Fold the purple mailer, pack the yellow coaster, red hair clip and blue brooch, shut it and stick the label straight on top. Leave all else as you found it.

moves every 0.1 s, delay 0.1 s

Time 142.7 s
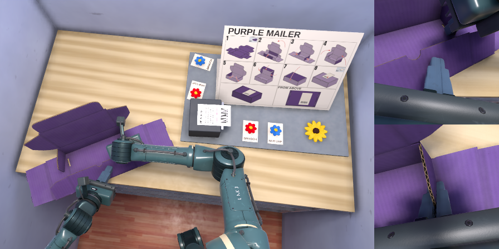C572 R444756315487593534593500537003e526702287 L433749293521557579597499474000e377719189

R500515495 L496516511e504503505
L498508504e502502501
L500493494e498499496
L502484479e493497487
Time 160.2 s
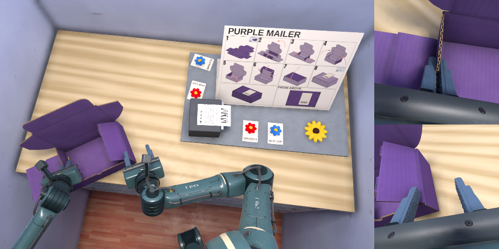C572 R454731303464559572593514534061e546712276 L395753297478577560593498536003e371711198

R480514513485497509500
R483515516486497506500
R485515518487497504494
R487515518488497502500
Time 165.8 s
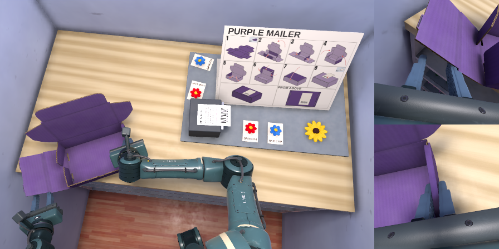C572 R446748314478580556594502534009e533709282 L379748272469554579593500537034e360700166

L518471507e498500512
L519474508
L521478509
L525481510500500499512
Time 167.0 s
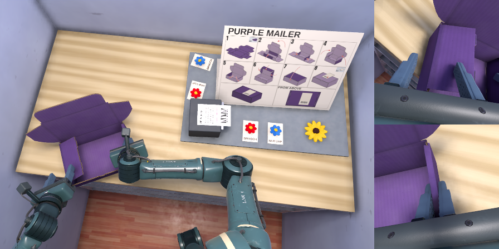C572 R446748314480579558594499533009e533709282 L400735289491566575590472535061e363706184

L498517522492504489500
L499516519492503491488
L502516513
L503517506497501501488
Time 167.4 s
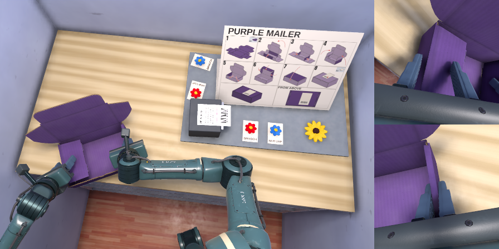C572 R446748314480579558594499533009e532709282 L400740298506574568586463534046e363705192

L502518501495500510500
L502517500493500516490
L500518499492500519500
L500516498492501517494
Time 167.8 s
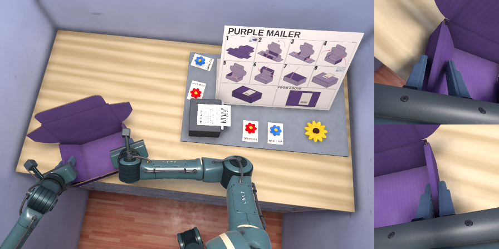C572 R447748314480579557594499533008e533709282 L399745298493578562591480536031e366706197

L498513498494500513500
L498509498496500509490
L495504496497500505473
L495500495
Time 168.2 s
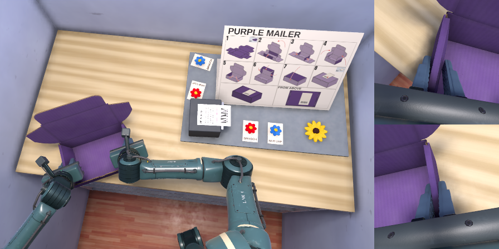C572 R446748314480580557594499534008e533709282 L398749298479580557593498536020e369707202

L495499495
L497498497
hold
L499498500
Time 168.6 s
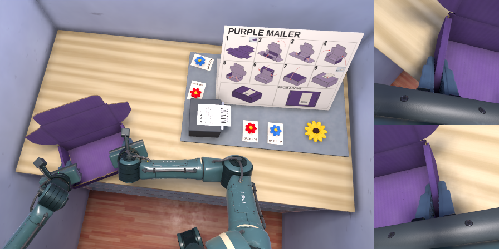C572 R446748314479580556594500535008e533709282 L396749296480580556593499536009e367707201

L500499501500499501500
hold
hold
R500505500500500500507 L500505500500499500507
R500510500 L500510500
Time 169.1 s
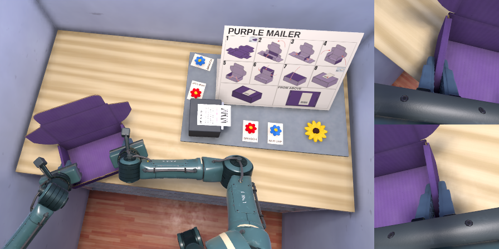C572 R446748314479580556594500535008e533709282 L396748296479580556594499535009e368707201

R500515499e500501498 L500514499
R501519499499500499507 L500518499499500501507
R501520500 L500519500
R500519501 L500518500
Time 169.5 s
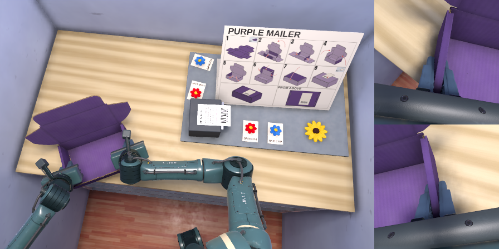C572 R446752314479579557594500535009e533709281 L396752296480579557594499535009e368707200

R500520501 L500521499499500501500e502504500
R501522501 L500524500
R501522501 L500524500
hold
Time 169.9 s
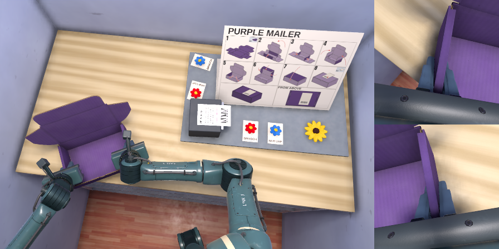C572 R446754314480580556594500535010e532710281 L397753296480581556594499535010e368707201

hold
hold
hold
hold
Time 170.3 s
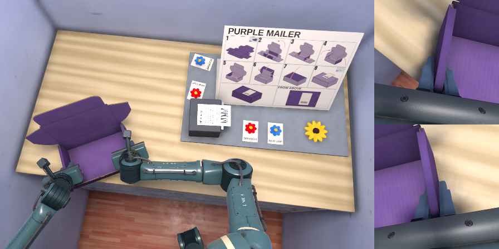C572 R446754314480581555594500535010e532711281 L397754296480581555594499535009e368707202

R500521502 L500522501
R500522502 L500524501
R500524502 L500525501
R500525502 L500526501
R500525502
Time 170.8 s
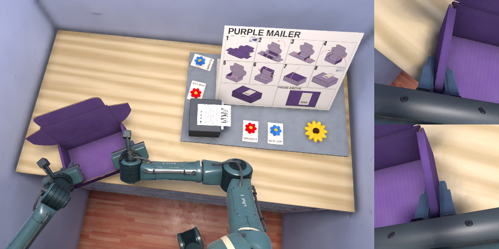C572 R446754313480581555594500534010e532711281 L397754296480581555594499535010e368707202

hold
hold
hold
R500525503503499501512 L500525501503500502512
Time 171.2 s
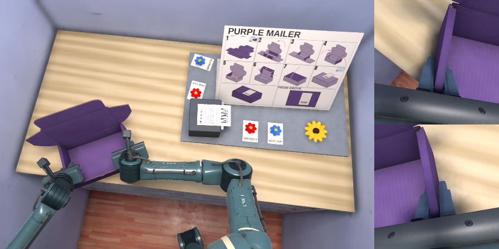C572 R446754313480581555594500534010e532711281 L397754296480582554594499535009e368707202

hold
hold
L499525501
hold
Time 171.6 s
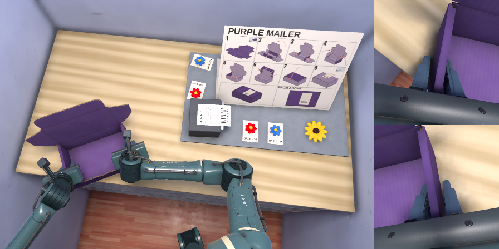C572 R446755313479582554593501536022e532711281 L397754296481582555594499534021e368707202

R502524504505501498500 L498525501502499504500
R503525505506501495500 L496526500501499507500
R504526505507501493500 L495526500501499509500
R505526505507501493500 L495527500501499510500
